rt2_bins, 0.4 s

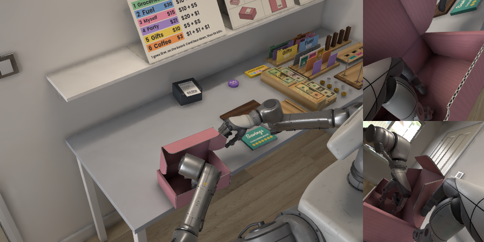R 655 -144 120, 21 53 -82, 30 77 57, 16, tips 15 27 135, 16 71 135, 7 47 80, -11 43 72. L 638 22 18, 1 0 -100, -83 56 -1, 14, tips 15 -30 133, 17 -73 135, 7 -47 80, -11 -43 71. Base. Camera -199 664 1198, 63 -45 -63, -60 -80 -3

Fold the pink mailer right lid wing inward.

0 132 156 130 128 128 71 207 128 128 128 128 129 128 128 128 128 128 128 128 128 128 128 128 128 128 161 127 132 128 128 126 128 128 128 128 128 128 128 128 128 128
